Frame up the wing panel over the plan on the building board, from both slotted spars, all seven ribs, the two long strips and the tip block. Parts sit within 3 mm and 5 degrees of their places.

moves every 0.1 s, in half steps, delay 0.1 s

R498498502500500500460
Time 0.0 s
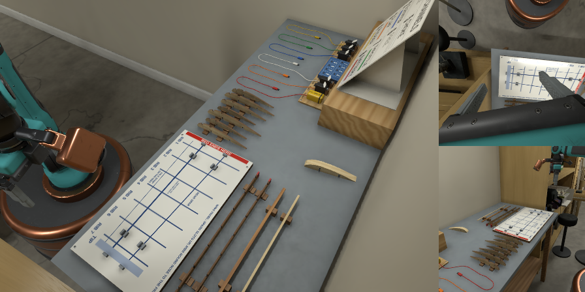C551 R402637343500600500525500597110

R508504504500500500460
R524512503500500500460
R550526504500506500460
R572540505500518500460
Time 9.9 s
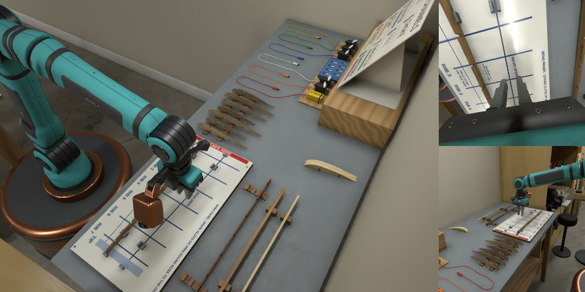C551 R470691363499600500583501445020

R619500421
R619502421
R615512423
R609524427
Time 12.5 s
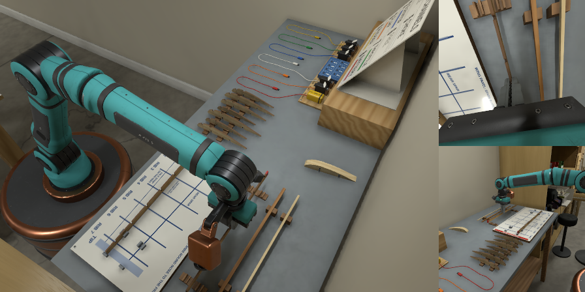C551 R498694344500600500583500445003

R383476579500506500500
R380490581500506500500
R380500583500506500500
R387510577500506500500
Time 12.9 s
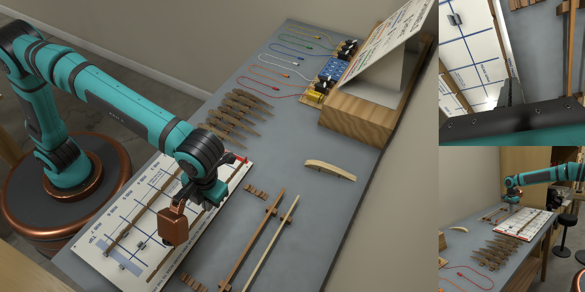C551 R481690355500600500582500442003

R403520566
R430526549
R459530530500502502500
R481524515
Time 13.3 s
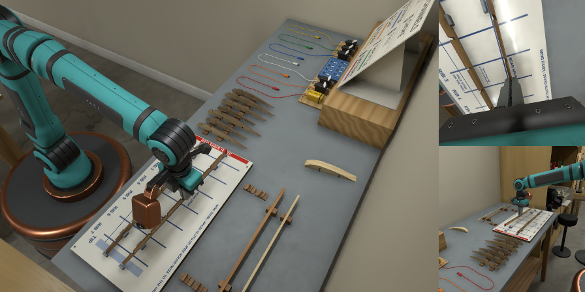C551 R467693365501600500580499440003

R492516506
hold
hold
hold
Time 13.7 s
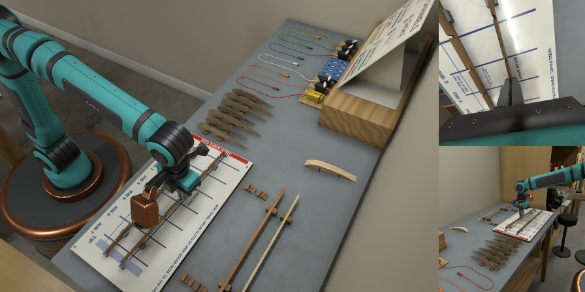C551 R465696366500600500580500440003

hold
R498500502
R498504500
R498508500
R498510500
R498510502
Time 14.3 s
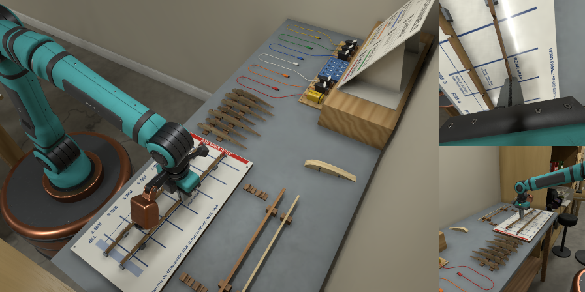C551 R465697365500600500580500440003

R498510502
R500510502
R500510502
R500508502
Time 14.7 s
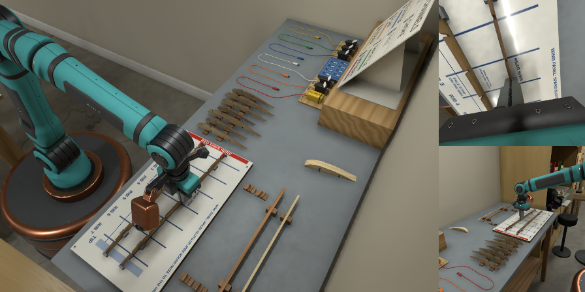C551 R465699365500600500580500440003

hold
R498500502
R498500502500500500500
hold
hold
R498498502
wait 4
R500498502500500500517
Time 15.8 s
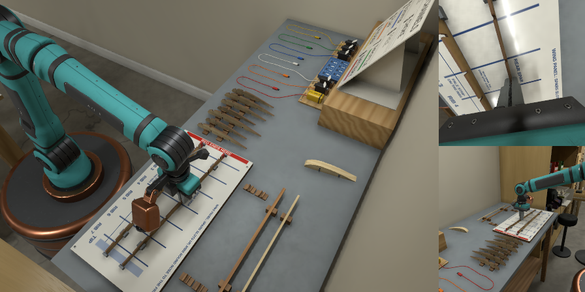C551 R465700365500600500580500440003

hold
hold
R498496502
R498488502
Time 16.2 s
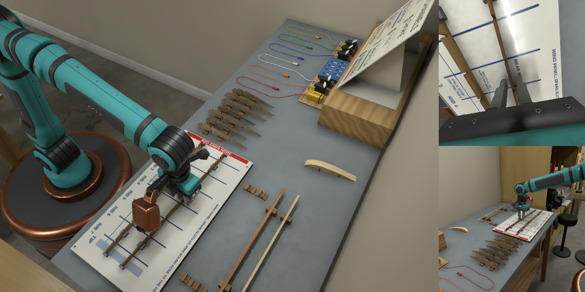C551 R466700366500600500580500440020

R498472502
R502452508500496500500
R509432524500486500500
R518428543500474500500
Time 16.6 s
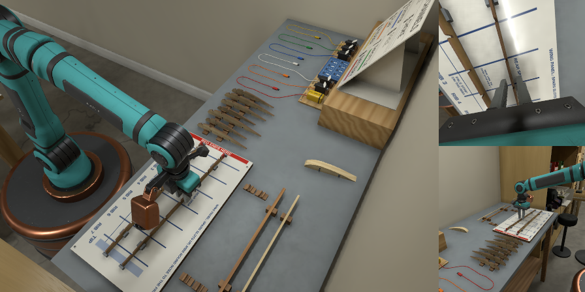C551 R466695366500600500581500441020

R527438563500462500500
R533458577500454500500
R540476584500450500500
R542486588500448498500
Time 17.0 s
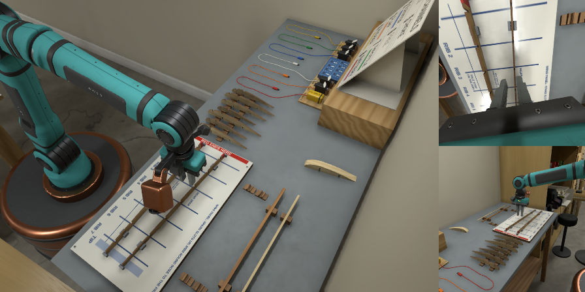C551 R470687375500600500590500457020

R542490590500448498500
R542494590500448498500
R540496592500448500500
R542498592502448500500
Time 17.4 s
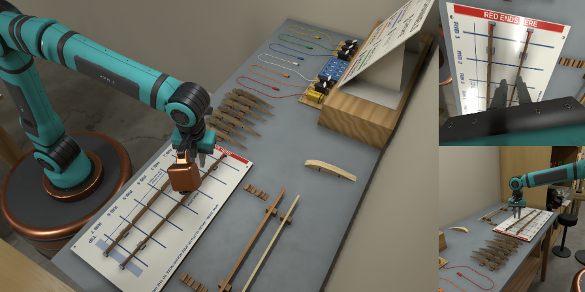C551 R476686388500600499599500484020

R542498592502448500500
R542498590502448500500
R542498590500448500500
R542498590500448500500
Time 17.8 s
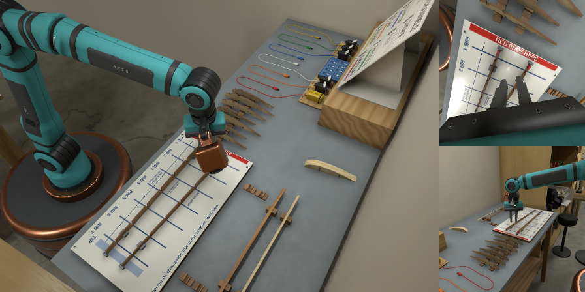C551 R483686402500600500599500512020

R542498590500446498500
R540496590502448498500
R540496590502448498500
R540498590502448500500
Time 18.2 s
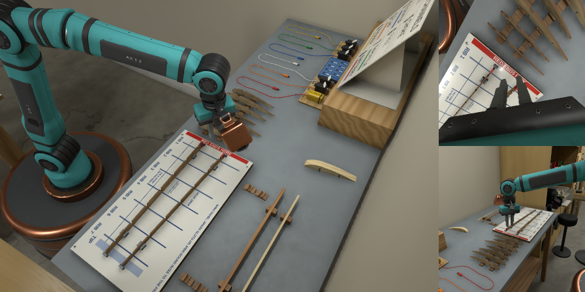C551 R489686416500600499592500539020

R542500588500448500500
R542504588500448500500
R542510588502448500500
R538520584502448500500
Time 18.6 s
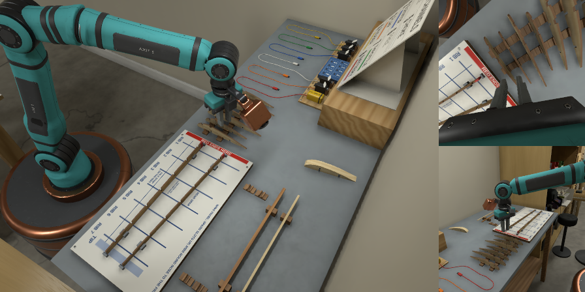C551 R496687430500600499577501563020

R533536577502450500500
R527548561502458498500
R516556539502472498500
R507554520502484498500
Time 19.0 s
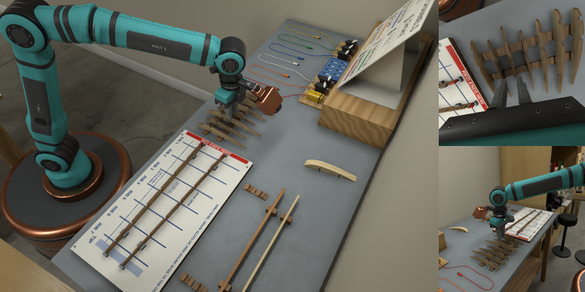C551 R501692441500600500559500581020

R502548506
R500536500500498500500
R498524500
hold
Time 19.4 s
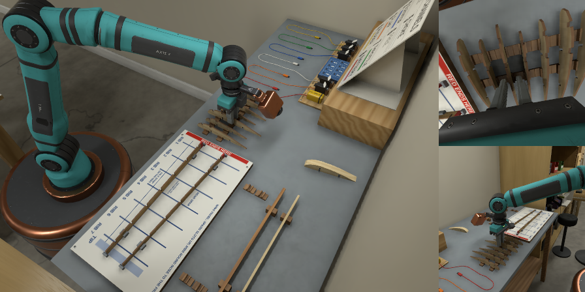C551 R502700443500600500555500584020

hold
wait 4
R498498496
hold
hold
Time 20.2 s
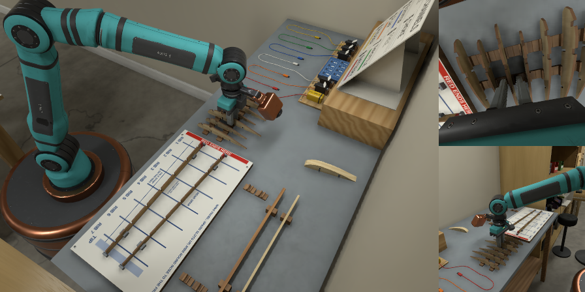C551 R502701443500600500555500583020

hold
hold
R498496498500500500480
hold
hold
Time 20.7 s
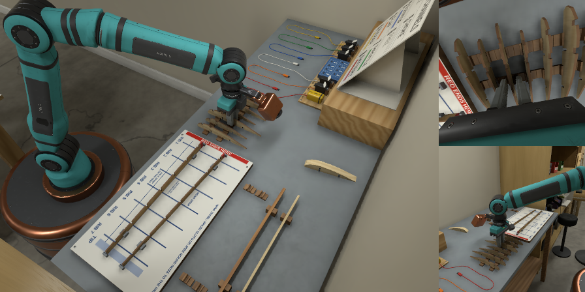C551 R502701442500600500555500583003

hold
R498492500
R498478500
R496456496
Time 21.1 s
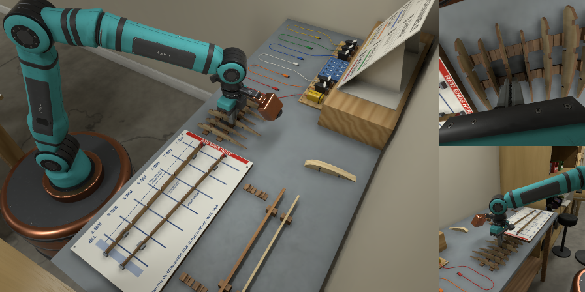C551 R502701442500600500555500583003

R491428486
R480414467
R463416436
R448432408
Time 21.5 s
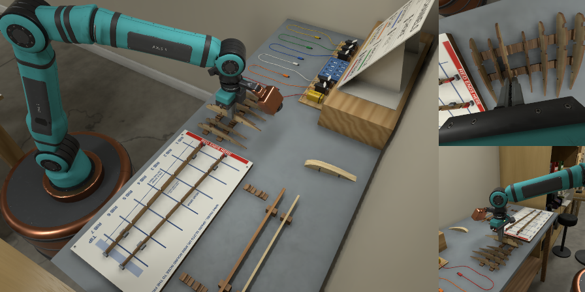C551 R500689439500600500555500583003

R435456387
R430478375
R426496371
R431510379
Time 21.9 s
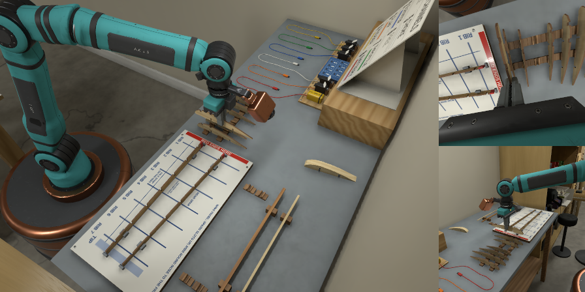C551 R492684423500600500555500583003

R439526397
R454536422
R472538453
R485532479
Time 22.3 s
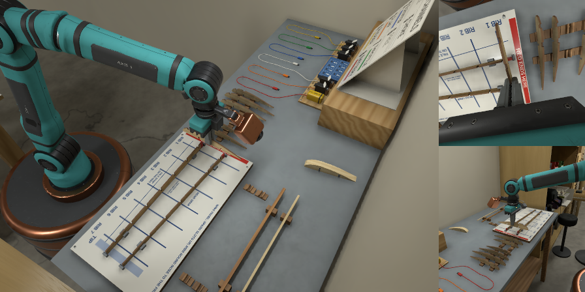C551 R483688408500600500555500583003

R494520492
hold
hold
hold
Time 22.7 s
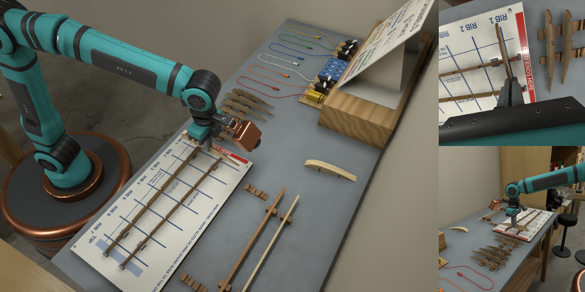C551 R482692406500600500555500583003

hold
hold
R498498502
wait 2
R500500502
R500504502
R500508500
R500512500
R498512500
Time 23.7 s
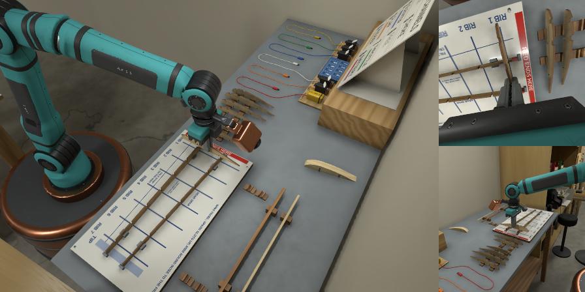C551 R482693406500600500555500583003

R498512500
R498512500
R498512500
R498514500
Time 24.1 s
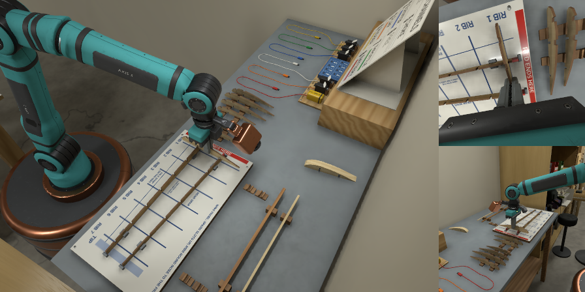C551 R482695406500600500555500583003

R498512500
R498512500
R498512502
R498510502
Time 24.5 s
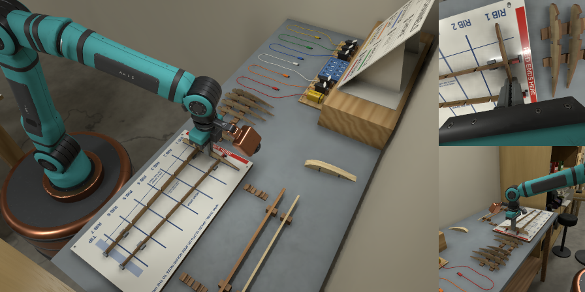C551 R482697406500600500555500583003

hold
R500502500
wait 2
R500500500500500500517
hold
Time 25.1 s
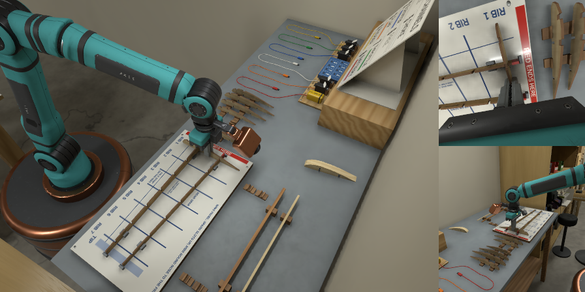C551 R482699406500600500555500583003

R498500500
hold
R496490500
R498474500
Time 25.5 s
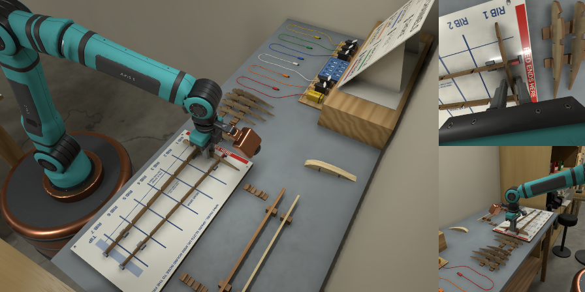C551 R482699406500600500555500583020

R504452510
R515432529
R531428557
R548442586
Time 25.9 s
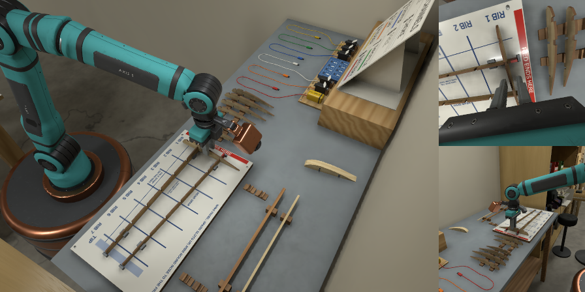C551 R483692408500600500555500583020

R561462607
R569480621
R572490625
R572496627
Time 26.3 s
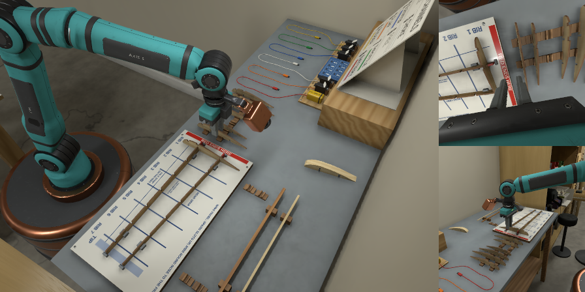C551 R491686421500600500555501583020

R572498627
R572498629
R572500629
R572506627
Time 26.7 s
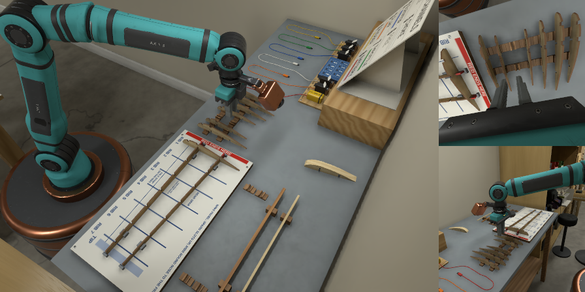C551 R504686443499600499555501583020

R567520619
R559540603
R544556578
R526562547
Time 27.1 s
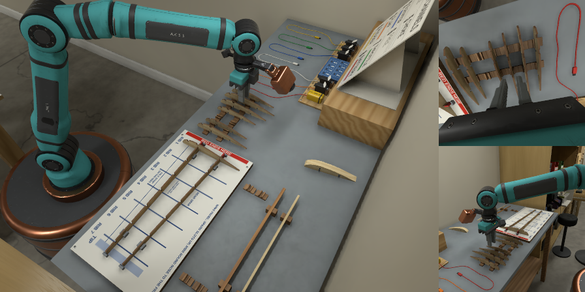C551 R514690461499600499555501583020

R511556524
R502544508
R500532502
R498520498
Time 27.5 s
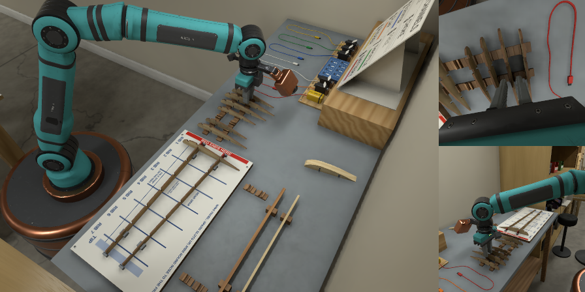C551 R517699466499600500555501583020

R498510498
hold
hold
hold
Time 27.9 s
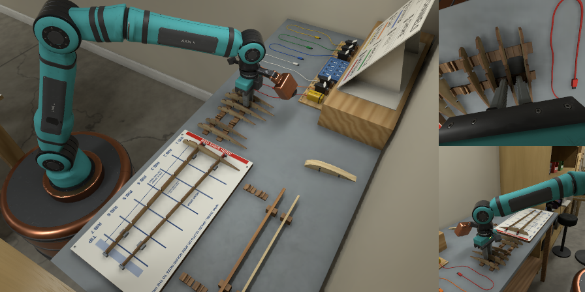C551 R517701466500600500555500583020

hold
hold
hold
R498496496
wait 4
R498498500500500498480
